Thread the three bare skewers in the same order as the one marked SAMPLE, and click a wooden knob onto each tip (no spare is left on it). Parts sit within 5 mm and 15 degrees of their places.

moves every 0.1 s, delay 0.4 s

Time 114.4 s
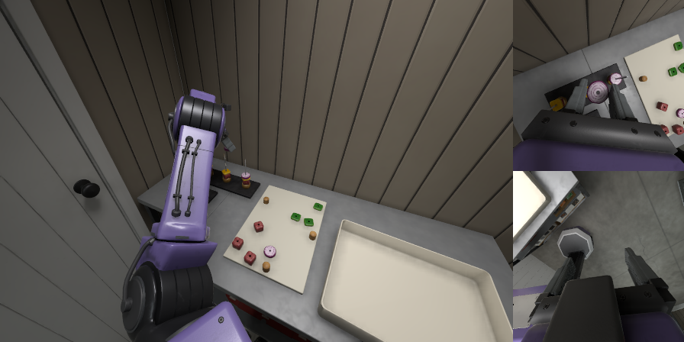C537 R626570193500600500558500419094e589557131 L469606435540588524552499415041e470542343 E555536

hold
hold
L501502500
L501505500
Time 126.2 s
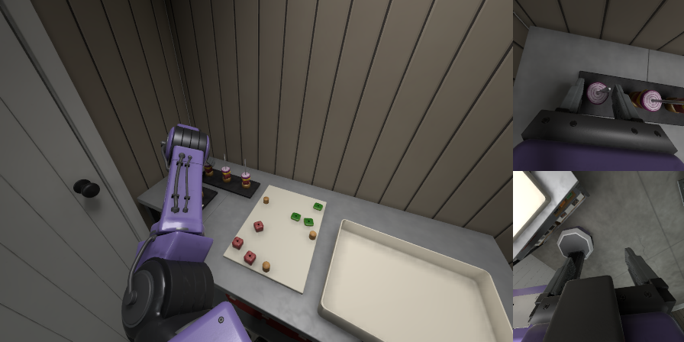C537 R626570193500600500558500419094e588557131 L441635449526581553590500456052e460559350 E555536

L489452450499503501500
L499459443497507501500e515446470
L520475440496512502500e523453470
L539491439495515502497e530460471
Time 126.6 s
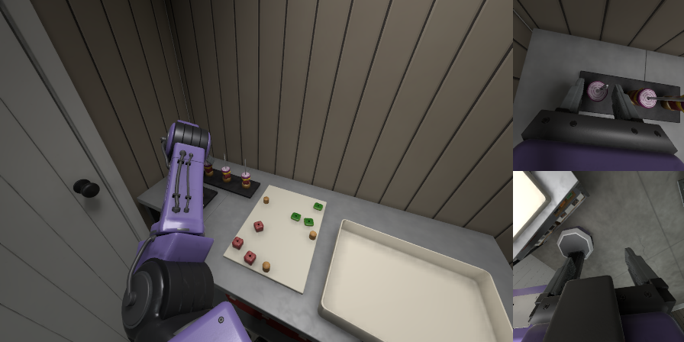C537 R626570193500600500558500419094e588557131 L440628446526581553590500456052e462550347 E555536

L554504438494518503500
L562512437494520504497
L565516435494521505500e537475471
L566519434494522505497e537479471
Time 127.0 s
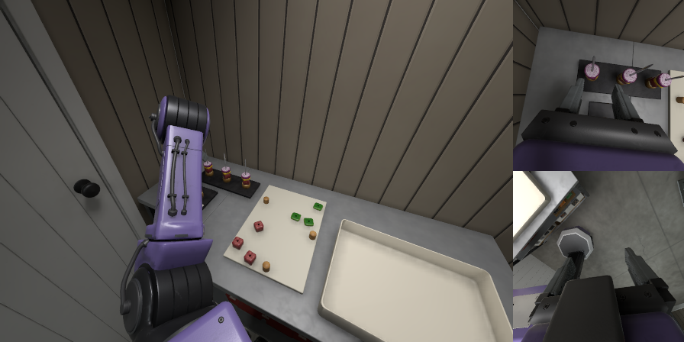C537 R626570193500600500558500419094e589557131 L442616428529583548585501448050e468535338 E555536

L566521434494522505500e538483471
L565523434494522505500e536486471
L564523434494522505500e536489469
L563523433495521506500e535491468
